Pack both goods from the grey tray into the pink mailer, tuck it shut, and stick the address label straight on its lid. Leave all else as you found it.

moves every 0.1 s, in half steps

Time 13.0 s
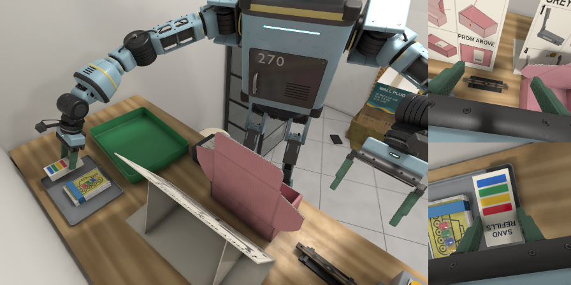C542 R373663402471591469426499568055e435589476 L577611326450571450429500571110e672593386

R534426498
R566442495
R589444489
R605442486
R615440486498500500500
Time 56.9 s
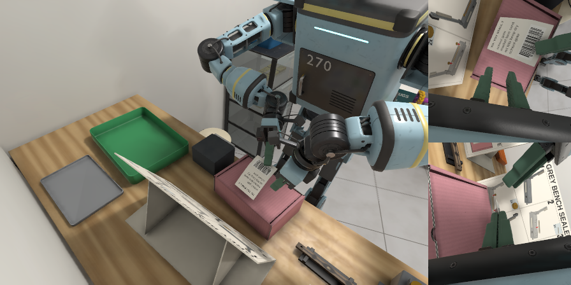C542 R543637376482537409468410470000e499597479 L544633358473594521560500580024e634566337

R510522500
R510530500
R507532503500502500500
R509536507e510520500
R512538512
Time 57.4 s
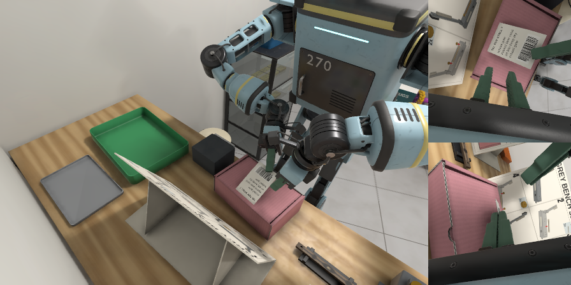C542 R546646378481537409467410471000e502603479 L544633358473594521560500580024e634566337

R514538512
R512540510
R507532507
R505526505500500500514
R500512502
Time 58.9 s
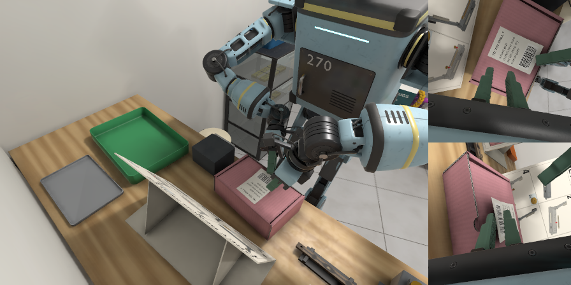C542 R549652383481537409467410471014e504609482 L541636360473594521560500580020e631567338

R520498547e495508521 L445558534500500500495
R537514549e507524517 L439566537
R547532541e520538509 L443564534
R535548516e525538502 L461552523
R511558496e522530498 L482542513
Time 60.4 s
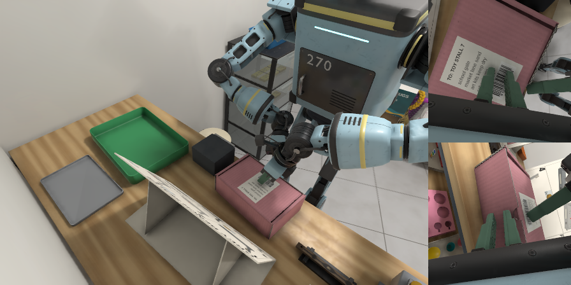C542 R556665391482537409467410470014e508618485 L541656382470593519561503579018e622575342

R495498495 L526512522e502498500
L514512512
hold
hold
R499492508 L507496505
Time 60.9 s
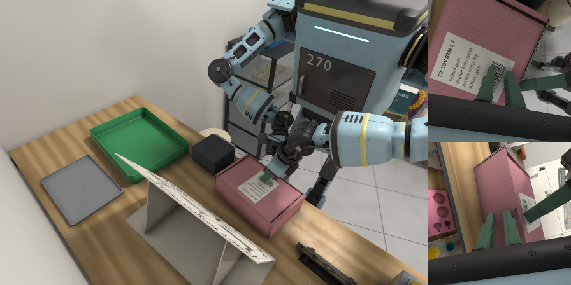C542 R556665391481537409467410470014e509618485 L543656383472594520561502579017e623574342

R500482524500500500518 L509476503501500496517
R496458545 L512440488
R488436559500500500530e463466543 L520414476502500500540
R480424560e457454546 L531406466502500500527
R477426555500500500514e461454547 L534414462500500500522
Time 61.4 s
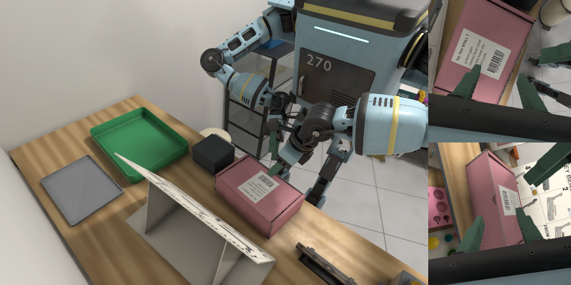C542 R552650404481537409467410470059e501611494 L549637378472594521561500580068e631566338

R480442540e472464537 L525436469
R488464524e484476525 L515462483
R494484511e494490511 L509484492
hold
hold
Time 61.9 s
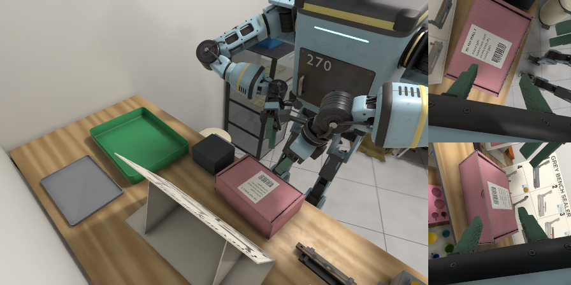C542 R550643409481537409467410470060e497606500 L552630374472594521561500579070e638561337

hold
R500500500
hold
hold
hold
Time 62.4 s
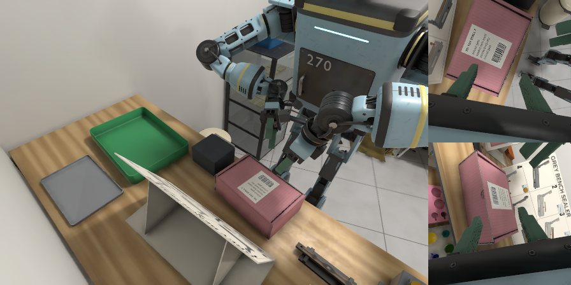C542 R550643409481537409467410470060e497606500 L552630374472594520561500579070e638561337

hold
hold
hold
hold
hold
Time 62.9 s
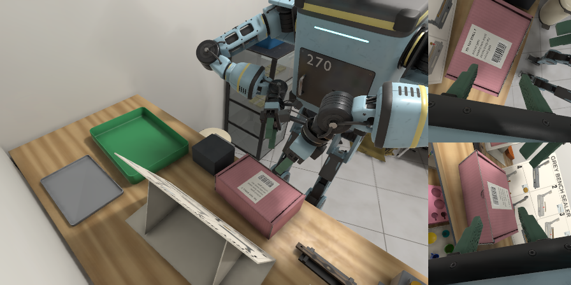C542 R550643409481537409467410470060e497606500 L552630374472594520561500579070e638561337

done
